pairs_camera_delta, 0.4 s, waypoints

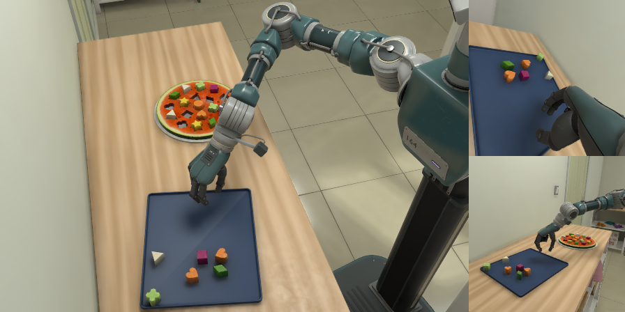R -59 97 1247, 0 68 74, -72 51 -47, 32, tips 15 23 124, 24 70 125, 6 71 126, -10 40 66, -22 39 60. Base. Camera 1067, 0 -67 -74

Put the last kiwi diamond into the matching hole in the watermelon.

position x=+22 y=+126 z=-104 rotation rx=-0.1 ry=+1.8 rz=+2.1 grip=-1 thumb thumb_x=+0 thumb_y=+0 thumb_z=+0 index index_x=+0 index_y=-1 index_z=+0 middle middle_x=+0 middle_y=+0 middle_z=+0 ring ring_x=+0 ring_y=+0 ring_z=+0 little little_x=+1 little_y=+0 little_z=+0 | base forward=+0 left=+0 turn_left=+0.0
